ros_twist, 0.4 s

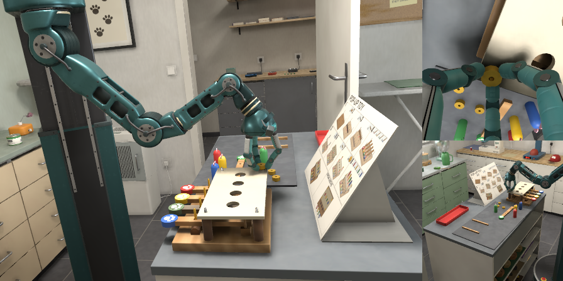R 310 485 111, 0 -1 -100, -62 -78 0, 20, tips 0 -20 152, 15 9 152, -15 9 152. Base. Camera 1151 67 466, -91 30 -28, 34 94 -10

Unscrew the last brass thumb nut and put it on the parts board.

twist: {linear: {x: 0.000, y: 0.001, z: 0.001}, angular: {x: 0.00, y: 0.01, z: -1.22}}
gripper: {position: 0.025}
thumb: {thumb_x: 0.000, thumb_y: -0.016, thumb_z: 0.003}
index: {index_x: 0.017, index_y: 0.011, index_z: 0.006}
middle: {middle_x: -0.017, middle_y: 0.011, middle_z: 0.006}
cmd_vel: {linear: {x: 0.000, y: 0.000}, angular: {z: 0.000}}
